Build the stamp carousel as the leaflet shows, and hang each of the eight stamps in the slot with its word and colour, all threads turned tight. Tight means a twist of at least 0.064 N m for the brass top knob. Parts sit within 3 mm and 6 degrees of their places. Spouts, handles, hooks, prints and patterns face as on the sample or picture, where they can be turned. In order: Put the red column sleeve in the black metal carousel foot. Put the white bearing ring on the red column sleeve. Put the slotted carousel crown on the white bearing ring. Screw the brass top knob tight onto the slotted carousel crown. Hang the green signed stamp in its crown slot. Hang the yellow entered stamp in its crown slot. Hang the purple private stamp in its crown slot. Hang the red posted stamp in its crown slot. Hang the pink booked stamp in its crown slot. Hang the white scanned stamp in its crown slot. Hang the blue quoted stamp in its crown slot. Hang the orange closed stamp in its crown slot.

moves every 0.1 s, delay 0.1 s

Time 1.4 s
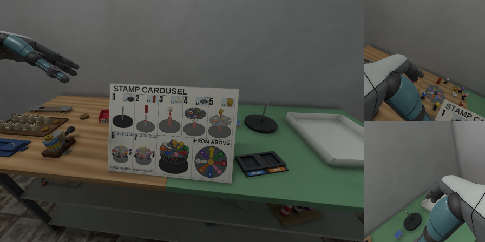C533 R588514309466561571588494548119t521486652i530630654m506630655e661541195 L419528359572564527540495408119t521513652i530370654m506370654e345589276 E523533

hold
Li499500500m500502500
Li497500500m500524498
Li494500500m500554482
Li493500499m502565454
Lm503546449
Lm502519465
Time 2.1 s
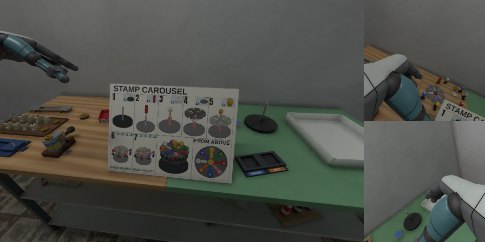C533 R589514309466561571588494548119t521486652i530630654m506630655e661541195 L419528359572564527540495408094t521514652i524372654m506427633e345589276 E523533

hold
Lm500501492
hold
R500498500 L500498500
R500494499e499502506 L500494500e500495500
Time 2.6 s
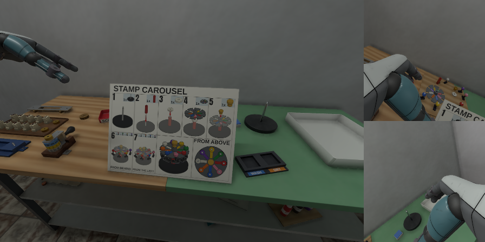C533 R589514309466561571588494548119t521486652i530630654m506630655e661541195 L419528359572564527540495408083t521514652i522374654m508446594e345589276 E523533

R500489499e498502509 L500489499e500490500
R499485500e497497509 L500484499e500486499
R500480500e497492508 L499481499e500481499
R500476499e496489509 L499476500e499477499
R500473499e496487511 L500473500e498473500
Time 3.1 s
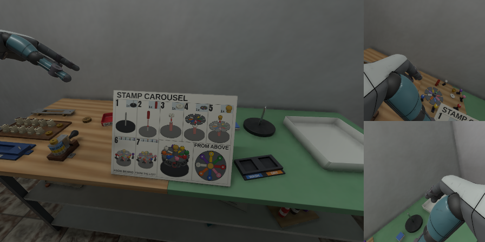C533 R589513311465561571588494548119t521486652i530630654m506630655e661548200 L420528360572564527540495408083t521514652i522374654m508446593e346591278 E523533

R500470500e496485512 L500470500e497471501
R499474501501500500500e497484508 L500474500501500500500e498475500
R500479500e497485504 L500479500e500480499
R500481500e497486504 L500480500e500481500
R500479500e497485504 L500479500e500480500
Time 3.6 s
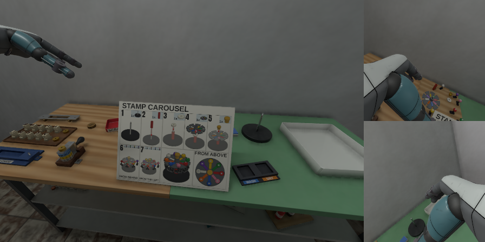C533 R590512313465560572588493548119t521486652i530630654m506630655e660552207 L421526363572564528539496408083t521514652i522374654m508446593e346589281 E523533

R500479500e497484504 L500479500e500479500
R500477500e497483505 L500478500e500478500
R500478500e497483504 L500478500e500479500
R500478500e497482503 L500478500e500478500
R500477500e497482503 L500478500e500478500
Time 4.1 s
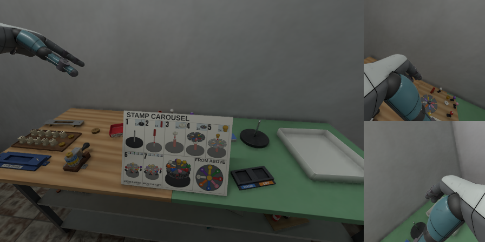C533 R591511316465560572588493548119t521486652i530630654m506630655e660555212 L422526365572564528540496408083t521514652i522374654m508446593e347589284 E523533

R500477499e497482504 L500477499e500477500
R500478499e497482502 L500478499e500479500
R500479500500500499500e497483502 L499479500e500480500
R500481500e497484501 L500480500e501481499
R500479500e496483500 L500479500e501480499
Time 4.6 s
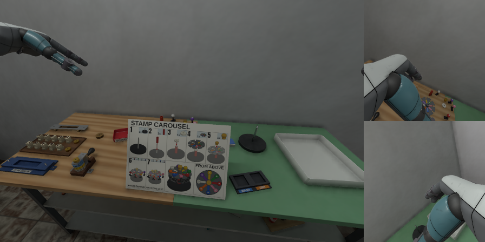C533 R593511318466561572587493548119t521486652i530630654m506630655e659558216 L423526368572564528539496408083t521514652i522374654m508446593e348589287 E523533

R500477500e496481500 L500477500e501478499
R500476500e495481501 L500476500e500477498
R499478500e495482500 L500478500e501478497
R500480500e494484498 L500480500e502480497
R501484501e494486495 L500484500e503483496
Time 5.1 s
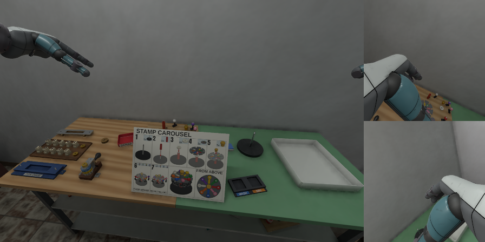C533 R594514323466561572587493548119t521486652i530630654m506630655e659562222 L425529373572564528539496408083t521514652i522374654m508446593e351592291 E523533

R501490501e494490495 L500489501e503487495
R501496502499500501500e494498500 L501495502499500500500e502491497
R500501502e495505505 L501500502
hold
hold
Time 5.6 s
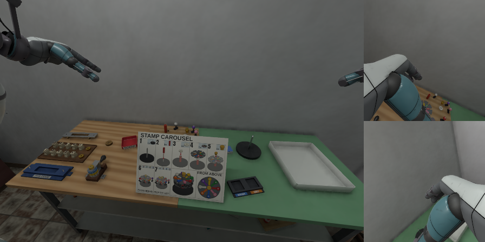C533 R597520329465561571587494548119t521486652i530630654m506630655e658568225 L428534378572564527539495408083t521514652i522374654m508446593e354595294 E523533

hold
hold
E501502
E508519
E521549
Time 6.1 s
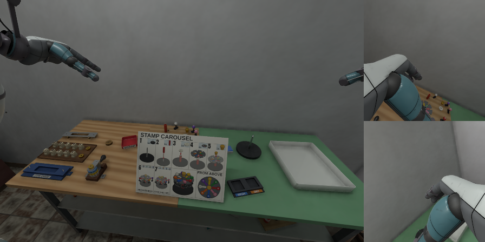C533 R597519328465561571588494548119t521486652i530630654m506630655e658568225 L428534378572564527539495408083t521514652i522374654m508446593e354594294 E523534

E534580
E542598
E540594
E529568
hold
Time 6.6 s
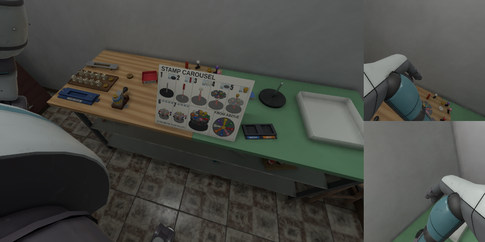C557 R613511315478561576595494532119t521486652i530630654m506630655e655560202 L455525394575564514522495403083t521514652i522374654m508446593e368586324 E533557

hold
hold
hold
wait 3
E489496
E463487
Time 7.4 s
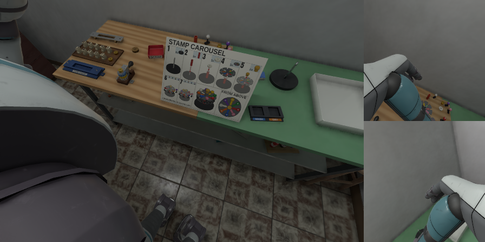C562 R616509312481561577596494528119t521486652i530630654m506630655e654558198 L461524397576564511519495402083t521514652i522374654m508446593e371585330 E535562

E429475
E396464
E375456
E369454
E381458
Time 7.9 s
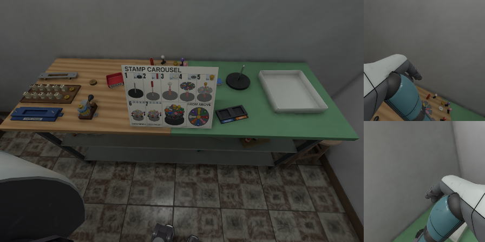C554 R580511346455561565579494561119t521486652i530630654m506630655e656561254 L405526370567564538553495415083t521514652i522374654m508446593e345587275 E514555

E408468
E444480
hold
hold
hold
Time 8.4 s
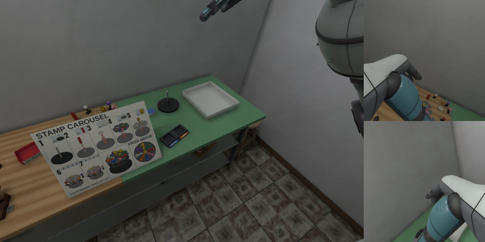C545 R521515367431561538544494590119t521486652i530630654m506630655e631564318 L354529311543564563585495447083t521514652i522374654m508446593e342590200 E488545

hold
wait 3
B504497504
B510492511
B516487519
B522482526
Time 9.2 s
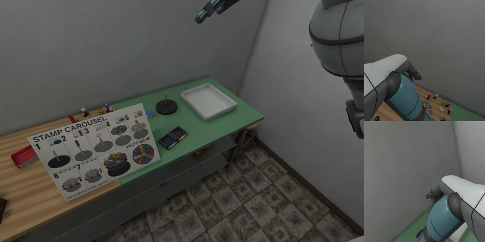C545 R520514368430561538543493590119t521486652i530630654m506630655e630564321 L354529309543564564585495448083t521514652i522374654m508446593e343590199 E487545

B529478533
B535474539
B539471544
B542468548
R500501502 B545466551
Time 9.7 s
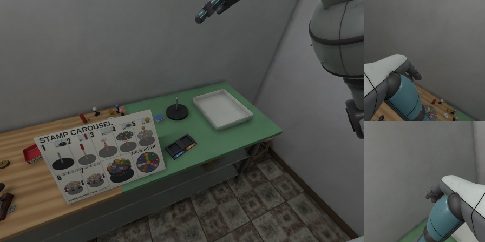C545 R520514368430561538543494590119t521486652i530630654m506630655e630564320 L353529309542564564585495448083t521514652i522374654m508446593e343590198 E487545

B547465553
B548464555
B548464555
B547465553
B544467550
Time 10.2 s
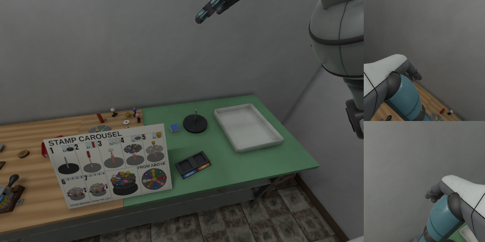C545 R520515368430561538543494590119t521486652i530630654m506630655e629564320 L353529309542564564585495448083t521514652i522374654m508446593e342590198 E487545

B541470547
B537472543
B533475538
B527479531
B521483524
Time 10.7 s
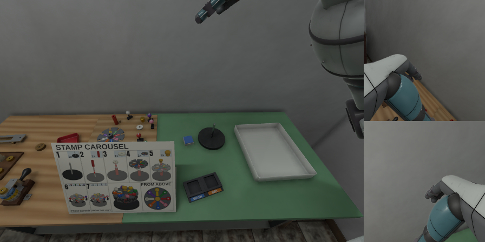C545 R520515368430561537543494590119t521486652i530630654m506630655e629564319 L353529309542564564585495448083t521514652i522374654m508446593e343590197 E487545

B515488517
B509493510
hold
hold
hold
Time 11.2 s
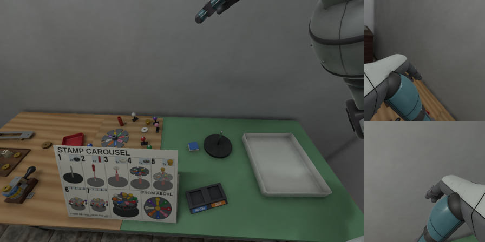C545 R520515368430561537543494590119t521486652i530630654m506630655e629564319 L353529309542564564585495448083t521514652i522374654m508446593e342590197 E487545

hold
hold
hold
hold
hold
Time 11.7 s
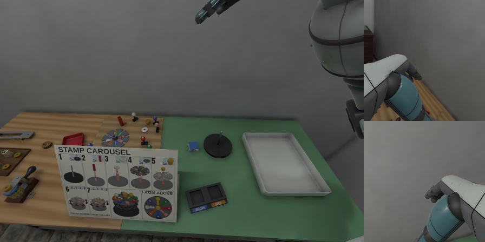C545 R520515368430561538543494590119t521486652i530630654m506630655e630564319 L353529309542564564585495448083t521514652i522374654m508446593e343590198 E487545

hold
Rm500499500
Ri498500500m500485501
Ri495500500m500447484
Ri493500499m502431455
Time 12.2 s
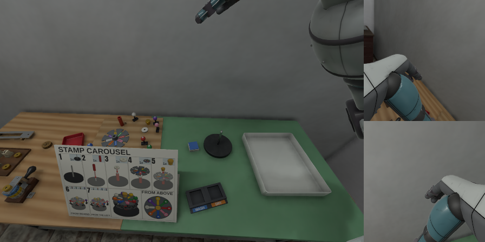C545 R520515368430561538543494590119t521486652i529630654m506626655e630564320 L353529309542564564585495448083t521514652i522374654m508446593e343590198 E487545

Ri494500499m503449447
Rm502480462
hold
Rm500498492
Rm500500495
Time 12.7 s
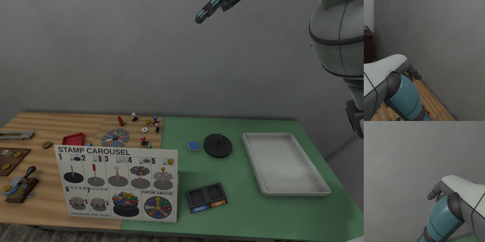C545 R520515368430561538543494590085t521486652i522629653m508555598e630564320 L353529309542564564585495448083t521514652i522374654m508446593e343590198 E487545

hold
R498502501t500503501i500490502
R494506502500499500500t500507501i500486502
R486514505500497499500t500509501i500485501
R477523509499495499500t500510500i500488500
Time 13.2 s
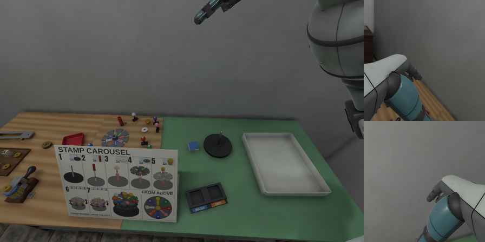C545 R519516368430561537543494590077t522490653i522620654m508555593e629565320 L353529309542564564585495448083t521514652i522374654m508446593e343590198 E487545

R467532514499494499500t500510500i500490500
R460539517499493499500t500510500i500490500
R455544518499492499500t500510500i500490500
R454546518499491499500t500511500i500489500e478526505
R454546518499491499500t500511500i500489500
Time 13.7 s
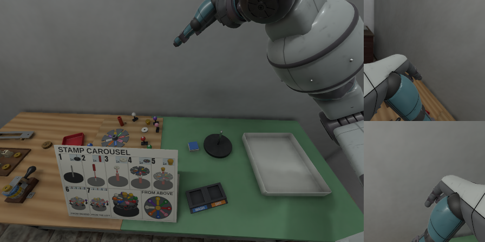C545 R501533375428563528532495595052t522506653i522602654m508555593e620576323 L353529309542564564586495448083t521514652i522374654m508446593e343590198 E487545

R454545518499491499500t500511500i500495500
R454545518500491499500t500511500i500496500
R454546519500491499500t500510500i500496500
R454546519499491499500t500506499i501491499m500500498e473521503
R453546518499491499500t500498500i500499500m500499500e472518504
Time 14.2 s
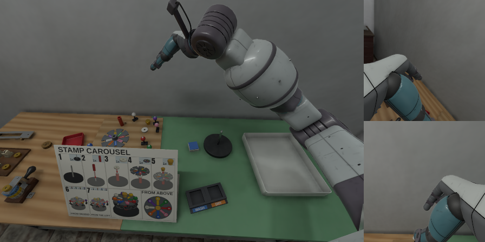C545 R477557384426566514515496599030t522523653i522591655m508555593e606589326 L354529309542564564586495448083t521514652i522374654m508446593e343590198 E487545

R453545518499492499500t500499500i500501500e470517504
R454547519499492499500t500503500i500497500e468517504
R454545519500492499500t501517497i502484497m500500497e467515504
R454547519500492499500t500502500i500501500m500501500e466514504
R453546519499491499500i499507501
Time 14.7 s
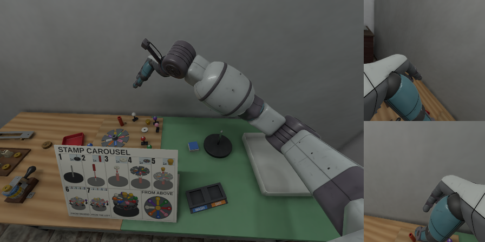C545 R452581393427569501499498600018t522529652i523583654m508554592e590597328 L354529309542564564586495448083t521514652i522374654m508446593e343590198 E487545

R453546519499491499500
R457546520500492499500
R462550520500494499500e466507501
R472550520500496499500
R485546518500498500500
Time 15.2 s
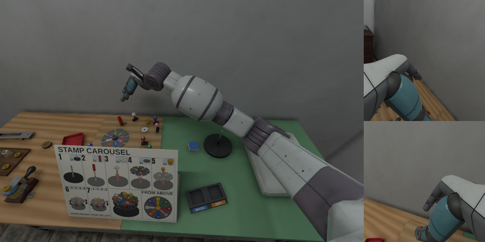C545 R429606402430571489483500599025t521527653i522589655m508555593e571602330 L354529309542564564586495448083t521514652i522374654m508446593e343590198 E487545

R495538513500499500500
R499525509
R500512506
R501506502
hold
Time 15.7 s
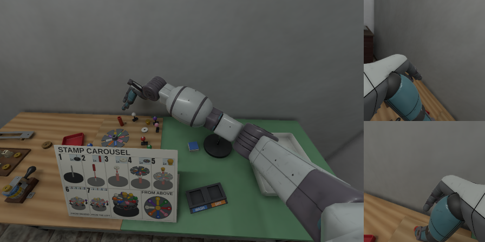C545 R425623408431571486481500598025t521527653i522589655m508555593e565606329 L353529309542564564586495448083t521514652i522374654m508446593e343590198 E487545

hold
hold
hold
R498506501
R496513502
R491525504e491506497
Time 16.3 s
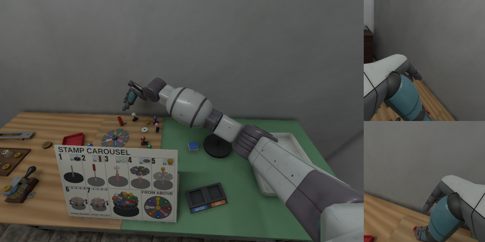C545 R425624409431571487481500598025t521527653i522589655m508555593e565606328 L353529309542564564585495448083t521514652i522374654m508446593e343590198 E487545

R488533505e486508496
R485539504e483510494
R485538504e482510493
R488529501e486508494
R493518499e491506495
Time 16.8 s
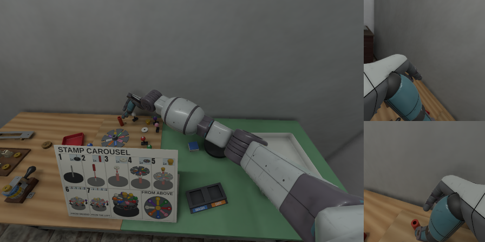C545 R418642411431571486481500598025t521527653i522589655m508555593e557610326 L354529309542564564586495448083t521514652i522374654m508446593e343590198 E487545

R497508499e496503497
Re499501499
hold
hold
hold
hold
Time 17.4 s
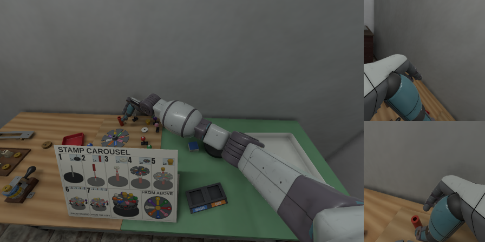C545 R417646411431571487481500598025t521527653i522589655m508555593e555612325 L353529309542564564585495448083t521514652i522374654m508446593e343590198 E487545

R493507499t500504500i500497500
R487513497501500501500t500505500i500495500
R483518496t500505500
R485516497t500504500i501495500
R490509498t500503500i501495500
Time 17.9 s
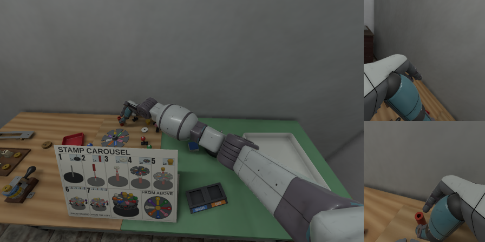C545 R411651410430570487481499598018t522532653i523585655m508555593e551613324 L354529309542564564585495448083t521514652i522374654m508446593e343590198 E487545

R497504499t500503500
Rt500503500i500495500
Rt500503500i500496500
Rt499503500i500495500
Rt499504500i500495500
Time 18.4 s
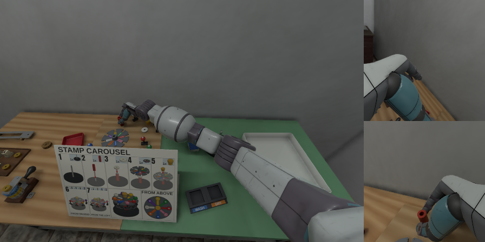C545 R410653409430570488481499598010t522536653i524578655m508555593e548614323 L353529309542564564585495448083t521514652i522374654m508446593e342590198 E487545

Ri500498500
R500499500t501504499i501496499m500500499
R500494500t501509498i502491497m500499496
R501486500500501500500t501513496i502486495
R506477498500502500500m500500496e510496503
